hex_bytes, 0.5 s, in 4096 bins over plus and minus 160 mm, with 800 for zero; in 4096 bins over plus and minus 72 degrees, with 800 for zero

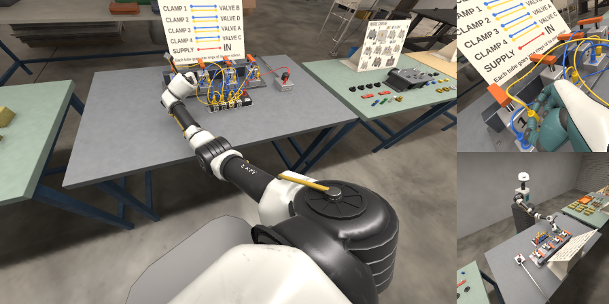R -211 426 715, -62 55 56, 67 0 74, 2, tips 17 34 106, 19 57 108, 7 45 62, -11 43 55, -22 42 50. Base. Camera 503, 5 82 58, 100 -6 0

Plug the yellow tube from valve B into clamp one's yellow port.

7D18168717F68117D8FFF800800800800800800800800800800800800800800800800800800
